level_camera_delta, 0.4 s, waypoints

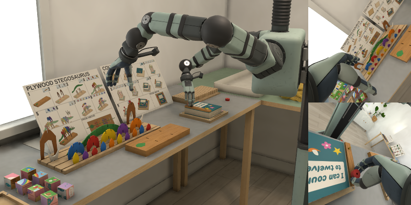R 184 623 2001, 1 100 -2, 7 -2 -100, 19, tips 12 21 104, 20 53 105, 5 53 105, -8 34 53. L -112 368 1392, 0 100 -1, 68 -1 -73, 81, tips 13 10 103, 18 -89 104, 3 -89 105, -11 -90 102. Base. Camera 694, 0 30 96, 100 0 0

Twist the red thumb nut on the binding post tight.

R499498501501604499484t502513497i499492498m500494498r500500497 L500500499 B500500500
